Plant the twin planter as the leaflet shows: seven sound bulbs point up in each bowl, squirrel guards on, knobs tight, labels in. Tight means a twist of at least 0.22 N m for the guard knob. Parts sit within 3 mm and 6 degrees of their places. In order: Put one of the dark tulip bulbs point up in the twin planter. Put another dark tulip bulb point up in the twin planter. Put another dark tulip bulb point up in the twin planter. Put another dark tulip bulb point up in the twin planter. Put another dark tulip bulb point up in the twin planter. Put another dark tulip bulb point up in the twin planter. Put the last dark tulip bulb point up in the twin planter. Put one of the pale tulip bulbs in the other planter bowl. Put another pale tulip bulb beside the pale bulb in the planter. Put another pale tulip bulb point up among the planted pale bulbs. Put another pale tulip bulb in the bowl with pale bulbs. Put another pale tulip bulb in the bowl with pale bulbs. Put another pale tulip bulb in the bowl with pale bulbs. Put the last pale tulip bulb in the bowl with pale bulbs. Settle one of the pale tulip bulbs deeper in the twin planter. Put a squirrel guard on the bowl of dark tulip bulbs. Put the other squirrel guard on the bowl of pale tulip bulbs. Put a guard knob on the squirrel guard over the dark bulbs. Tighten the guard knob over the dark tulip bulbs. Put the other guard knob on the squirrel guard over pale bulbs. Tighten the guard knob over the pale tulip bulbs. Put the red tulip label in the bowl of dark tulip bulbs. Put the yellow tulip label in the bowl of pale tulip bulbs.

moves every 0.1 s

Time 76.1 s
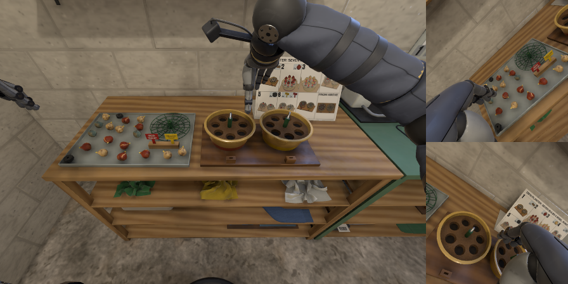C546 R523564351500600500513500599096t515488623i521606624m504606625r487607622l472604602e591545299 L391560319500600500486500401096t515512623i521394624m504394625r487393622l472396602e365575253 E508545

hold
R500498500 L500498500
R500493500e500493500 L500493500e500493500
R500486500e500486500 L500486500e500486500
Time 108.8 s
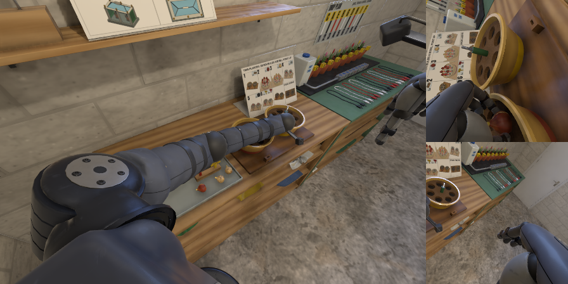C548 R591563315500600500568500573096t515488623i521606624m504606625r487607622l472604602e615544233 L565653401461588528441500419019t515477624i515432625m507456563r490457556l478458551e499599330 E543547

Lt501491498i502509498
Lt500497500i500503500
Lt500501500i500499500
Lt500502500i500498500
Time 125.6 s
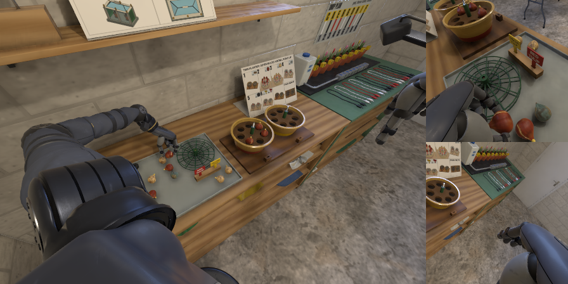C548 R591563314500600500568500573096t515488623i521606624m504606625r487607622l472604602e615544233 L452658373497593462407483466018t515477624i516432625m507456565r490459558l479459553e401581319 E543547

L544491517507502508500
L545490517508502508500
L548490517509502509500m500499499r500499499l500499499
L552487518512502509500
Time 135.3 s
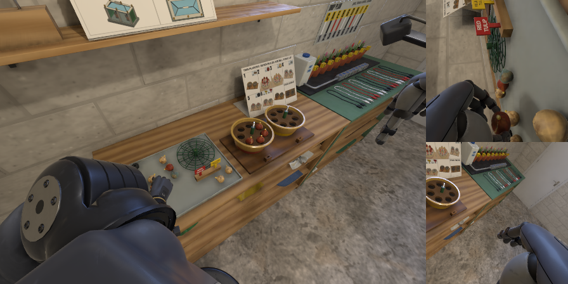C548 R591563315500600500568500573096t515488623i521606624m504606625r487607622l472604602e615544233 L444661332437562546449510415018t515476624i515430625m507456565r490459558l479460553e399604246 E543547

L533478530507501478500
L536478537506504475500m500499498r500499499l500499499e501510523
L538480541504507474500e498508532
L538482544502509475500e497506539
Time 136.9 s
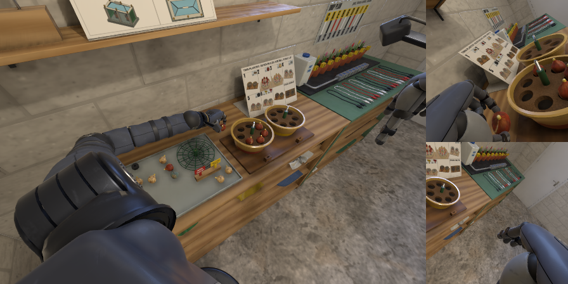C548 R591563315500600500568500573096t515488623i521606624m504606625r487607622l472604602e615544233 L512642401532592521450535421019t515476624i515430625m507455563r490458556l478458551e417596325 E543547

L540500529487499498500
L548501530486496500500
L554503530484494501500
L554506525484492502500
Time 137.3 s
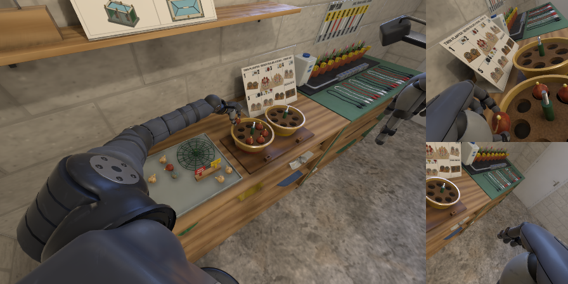C548 R591563315500600500568500573096t515488623i521606624m504606625r487607622l472604602e615544233 L533642414533595502456517412018t515476624i515430625m507455563r490458556l478458551e442599337 E543547

L548509519486491503500
L536514511489492502500
L524516506493494501500
L511513502497497500500
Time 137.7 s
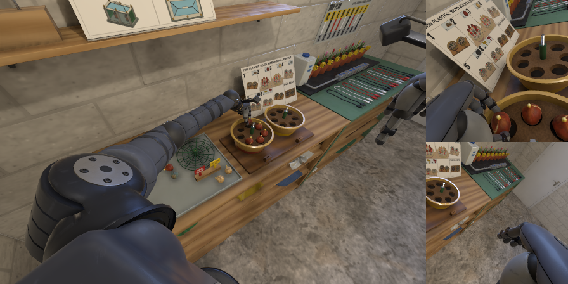C548 R591563315500600500568500573096t515488623i521606624m504606625r487607622l472604602e615544233 L546647418531595491465503406018t515476624i515430625m507455563r490458556l478458551e467598341 E543547

L503505500499499500500
hold
hold
L501505499499504500500
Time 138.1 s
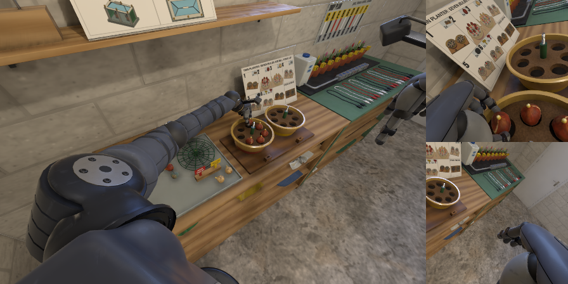C548 R591563315500600500568500573096t515488623i521606624m504606625r487607622l472604602e615544233 L547648418531594490465502406018t515476624i515430625m507455563r490458556l478458551e469598340 E543547

L501510499497507499500
L500511500497505499500
L499510501499502500500t502489498r499499500
L500506500
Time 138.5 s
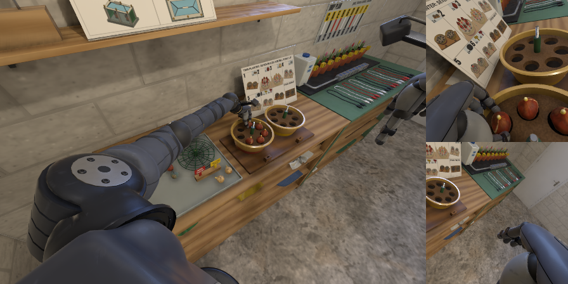C548 R591563315500600500568500573096t515488623i521606624m504606625r487607622l472604602e615544233 L547653418531594486459500409018t515476624i515430625m507455563r490457556l478458551e472598340 E543547

hold
hold
hold
Lt501492498i501509498
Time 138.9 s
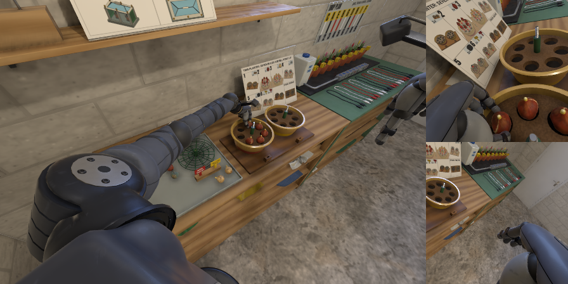C548 R591563315500600500568500573096t515488623i521606624m504606625r487607622l472604602e615544233 L547653418531594486459500409018t516476624i515430625m507455563r490457556l478458551e472598340 E543547

Lt500497500i500503500
Lt500501500i500499500
Lt500502500i500498500
Lt500503500i500497500
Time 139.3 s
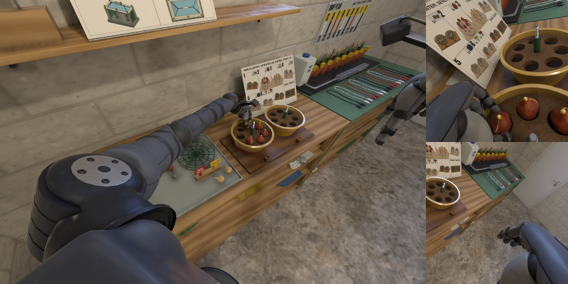C548 R591563315500600500568500573096t515488623i521606624m504606625r487607622l472604602e615544233 L547653418531594486459500409021t516477624i515428625m507455563r490457556l478458551e472598340 E543547

hold
hold
Li500498500
L500499500
L499489500t499502500i500498500
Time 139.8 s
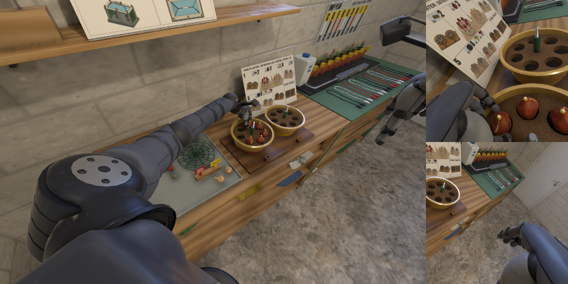C548 R591563315500600500568500573096t515488623i521606624m504606625r487607622l472604602e615544233 L547652418531594486459500409024t516479625i515426625m507455563r490457556l478458551e472598340 E543547

L498478501500501500500t500501500
L490474501502507499500t500501500i500501500m500501504r500502503l500502503
L481476500505512497500i500501500m500502507r500501503l500501503
L469481498506516496500m500502507r500502506l501502506
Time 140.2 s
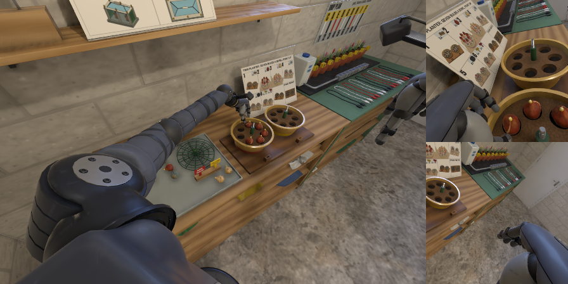C548 R591563315500600500568500573096t515488623i521606624m504606625r487607622l472604602e615544233 L541642418532594487449505414024t516480624i515426625m507457568r490458559l478459553e465597342 E543547

L462485496507519495500t499500500m500500506r500500504l501501503
L458488492507520495500m500499504r500500502
L456491488508520496500r500500502l500500502
L455493483509521496500m500500502
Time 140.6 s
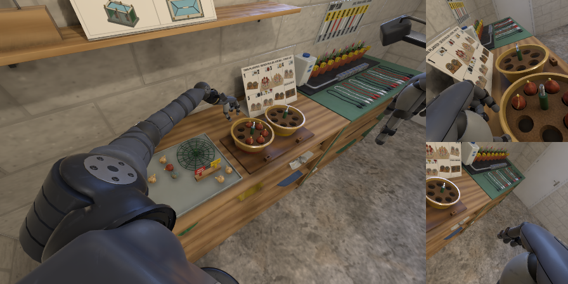C548 R591563315500600500568500573096t515488623i521606624m504606625r487607622l472604602e615544233 L523637414533594488427518434024t515480624i515426625m507456573r490459563l478460557e447598339 E543547

L454496479510522496500r500500502e457499488
L454499475511522497500r500500502l501500502
L453501471512522497500
L454504467513522497500
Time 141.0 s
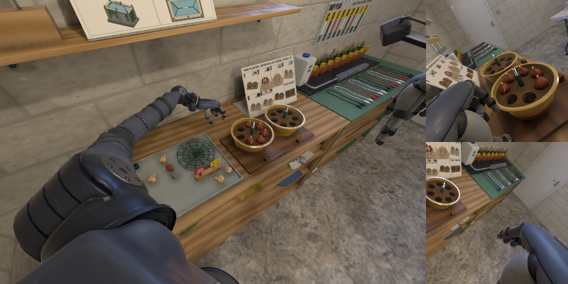C548 R591563315500600500568500573096t515488623i521606624m504606625r487607622l472604602e615544233 L504637403535594494412531465024t515480624i515426625m507457574r490459565l479461559e429598333 E543547

L455506465514522497500r500501501
L455508463515522497500
L455510462516521497500
L456513460516521497500
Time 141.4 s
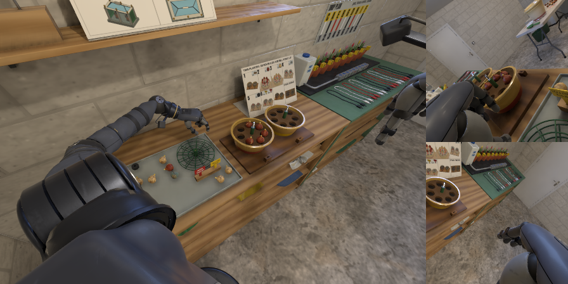C548 R591563315500600500568500573096t515488623i521606624m504606625r487607622l472604602e615544233 L485640388539592506408538502024t515480624i515426625m507457574r490460566l479460559e412598320 E543547

L456515460516521497500
L456517461517521496500
L457519462517521496500e483508467
L457521465517520497500e486505471
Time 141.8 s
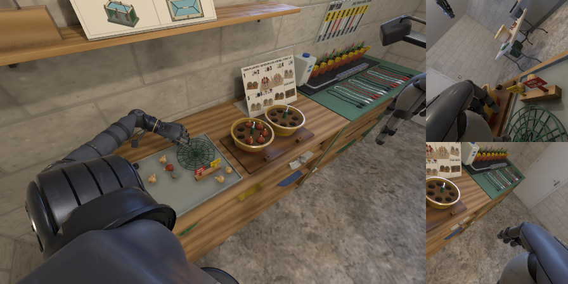C548 R591563315500600500568500573096t515488623i521606624m504606625r487607622l472604602e615544233 L467647372547587516416538539024t515480624i515426625m507457574r490460566l479460559e403601305 E543547

L458523469516519497500e491505476
L460525475515518497500e495505483
L464527480515517498500e498504490
L472527487513516499500
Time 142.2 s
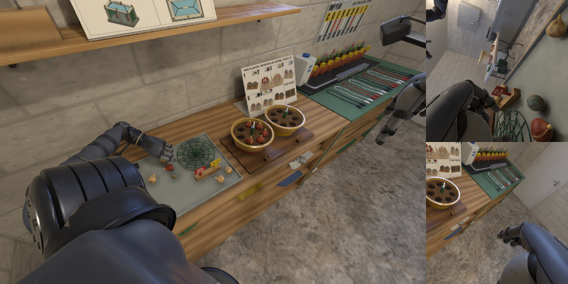C548 R591563315500600500568500573096t515488623i521606624m504606625r487607622l472604602e615544233 L451657362556580523432528567024t515480624i515426625m507457574r490460566l479460559e400604297 E543547

L480525493509513500500
L489516497505507500500
hold
L500501499
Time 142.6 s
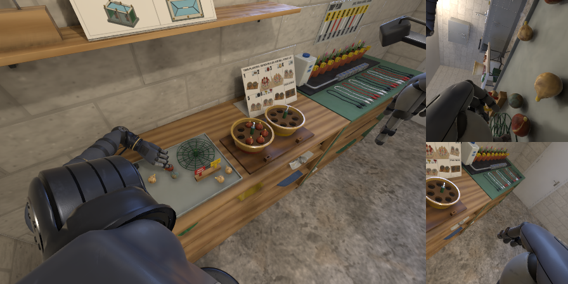C548 R591563315500600500568500573096t515488623i521606624m504606625r487607622l472604602e615544233 L447662361558578523438524575024t515480624i515426625m507457574r490460566l479460559e401605298 E543547

hold
L500502499
L501510500500501501500
L501518500500502501500
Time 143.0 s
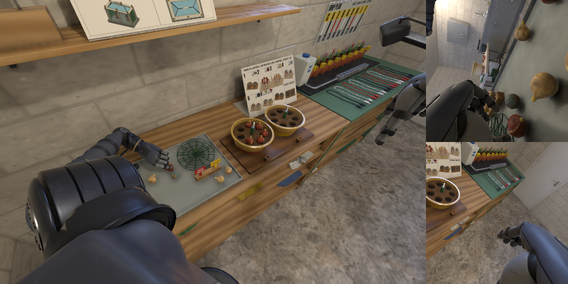C548 R591563315500600500568500573096t515488623i521606624m504606625r487607622l472604602e615544233 L448665361558578523439523576024t515480624i515426625m507457574r490460566l479460559e402605299 E543547

L501521500
L500518499500501500500
L500511499
hold
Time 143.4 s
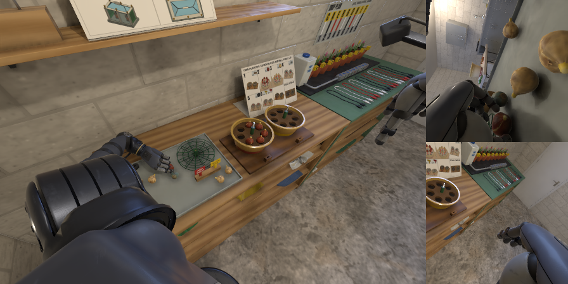C548 R591563315500600500568500573096t515488623i521606624m504606625r487607622l472604602e615544233 L448671361558578522440524576024t515480624i515426625m507457574r490460566l479460559e406608301 E543547

hold
hold
hold
hold
L500499501
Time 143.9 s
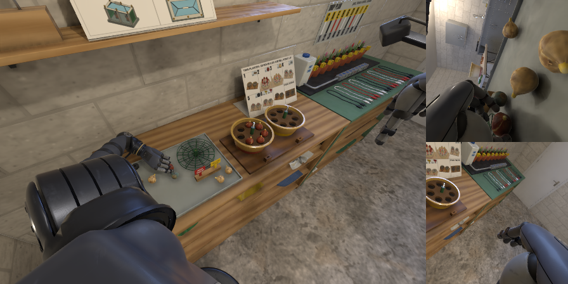C548 R591563315500600500568500573096t515488623i521606624m504606625r487607622l472604602e615544233 L448671361558579522440523576024t515480624i515426625m507457574r490460566l479460559e406608301 E543547

hold
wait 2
Lt500495500i500505500
hold
Lt500495500i500505500
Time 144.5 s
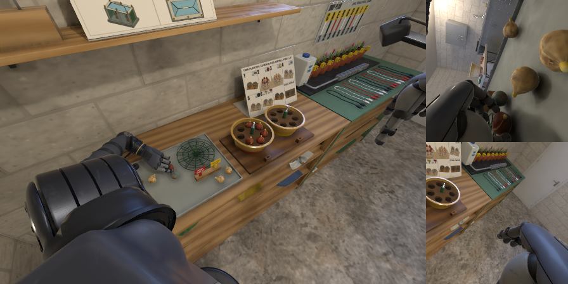C548 R591563315500600500568500573096t515488623i521606624m504606625r487607622l472604602e615544233 L448671361558579522440523576020t515477625i515429626m507457574r490460566l479460559e406608301 E543547

Lt500498499i500503499
Lt501494498i501507498m500500498r500500498l500500499
Lt501489497i501511497m500500497r500500497l500500497
Lt501488498m500500497
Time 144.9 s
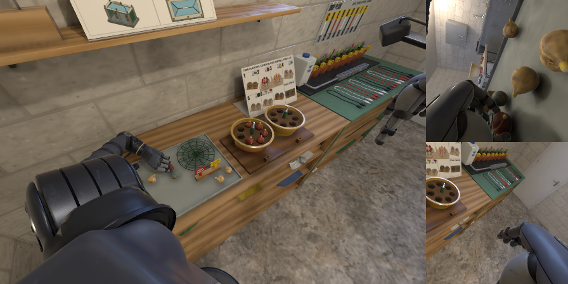C548 R591563315500600500568500573096t515488623i521606624m504606625r487607622l472604602e615544233 L448671361558579522440523576018t515477624i515430625m507457573r490460564l479460558e406608301 E543547

Lm500500497r500500497l501499497
Lm500500497r500500497
Lm500500497l501499498
Lm500500497r500500497l500500498
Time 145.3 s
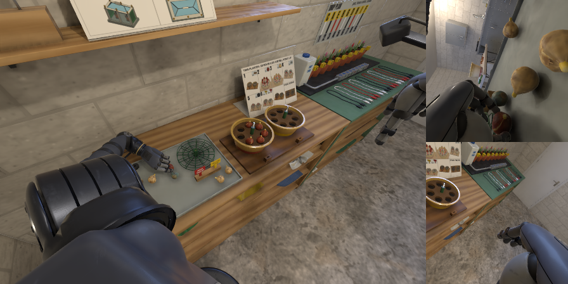C548 R591563315500600500568500573096t515488623i521606624m504606625r487607622l472604602e615544233 L448671361558579522440523576018t515476624i515430625m507457568r490460561l479459555e406608301 E543547

L500494500
L501482500499499500500t500489498m500500497r500499497l500500498
L506474501496496500500
L513473502492492500500i502510498m500500497r500499498l500499498e491492496
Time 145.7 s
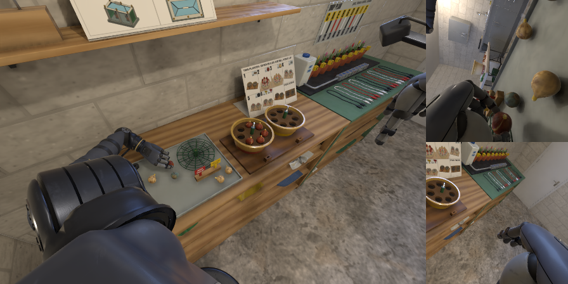C548 R591563315500600500568500573096t515488623i521606624m504606625r487607622l472604602e615544233 L450663362557579521437526573018t515476624i515430625m507457565r490459558l478459552e403606299 E543547

L523473505488488500500
L532473509485485500500
L538473514483483500500m500498499r500499499
L541474518482482500500
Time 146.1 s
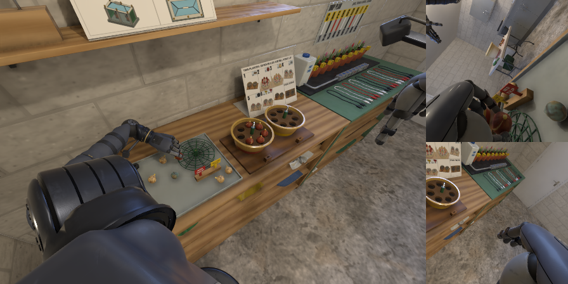C548 R591563315500600500568500573096t515488623i521606624m504606625r487607622l472604602e615544233 L463652366552584514422540549019t515476624i516430625m507455563r490458556l478459551e403605300 E543547

L543476522482481500500e507498516
L544478526481480499500e509497520
L543480529481480499500
L542483531481479500500
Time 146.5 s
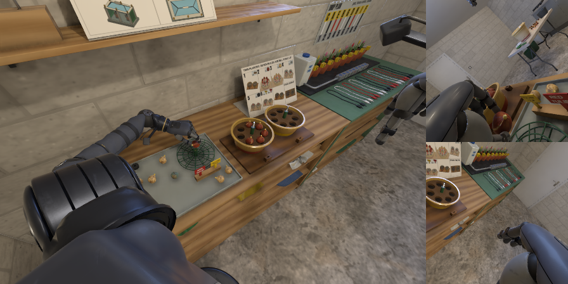C548 R591563315500600500568500573096t515488623i521606624m504606625r487607622l472604602e615544233 L482643377549587504413549512019t515476624i516430625m507455563r490458556l478459551e407604309 E543547

L541486532481479500500
L540488532481479500500
L539490533481479501500e520493527
L538493533482479501500e522493526
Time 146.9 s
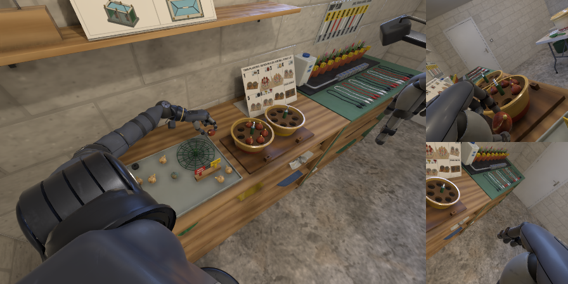C548 R591563315500600500568500573096t515488623i521606624m504606625r487607622l472604602e615544233 L499638390548587494415545472019t515476624i516430625m507455563r490458556l478459551e415602320 E543547

L537496531482479501500e524495524
L536499529483480500500e526497522
L534501528483480500500e527498520
L533504525483480501500
